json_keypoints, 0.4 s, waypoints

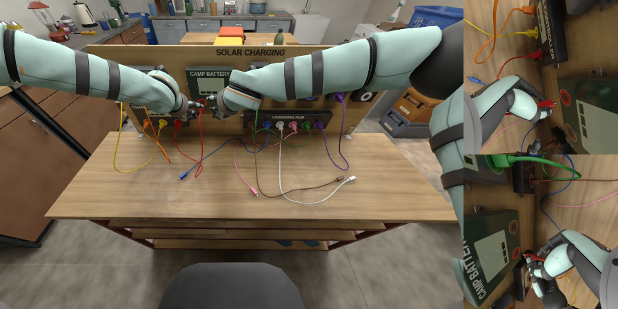R 582 68 232, 72 69 -12, 0 -17 -99, 13, tips 12 22 104, 13 57 105, 5 37 62. L 616 112 191, 71 -63 -32, -5 -50 87, 4, tips 14 -28 104, 13 -51 105, 6 -38 53. Base. Head 0 42. Camera 142 1 506, 65 0 -76, 0 -100 0
{"right": {"points": [496.3, -14.6, 246.9, 582.3, 70.6, 248.5, 582.2, 65.1, 216.4], "thumb": [12.2, 21.6, 104.1], "index": [12.5, 56.8, 104.9], "middle": [5.4, 36.8, 62.1]}, "left": {"points": [530.8, 187.7, 229.5, 615.4, 106.3, 201.7, 616.5, 118.2, 180.7], "thumb": [13.9, -27.7, 104.2], "index": [13.1, -51.1, 105.0], "middle": [5.6, -37.8, 52.7]}, "base": [0.0, 0.0, 0.000], "head": [0.001, 0.741]}

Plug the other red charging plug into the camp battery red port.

{"right": {"points": [511.3, -9.5, 238.0, 597.4, 75.8, 238.5, 597.2, 69.9, 206.4], "thumb": [12.4, 21.6, 104.1], "index": [12.5, 56.9, 104.9], "middle": [5.4, 36.9, 62.2]}, "left": {"points": [543.3, 185.1, 234.5, 630.3, 109.3, 199.9, 629.7, 119.2, 182.5], "thumb": [15.3, -39.1, 100.3], "index": [15.0, -39.9, 101.0], "middle": [5.5, -37.9, 52.7]}, "base": [0.0, -0.7, 0.000]}
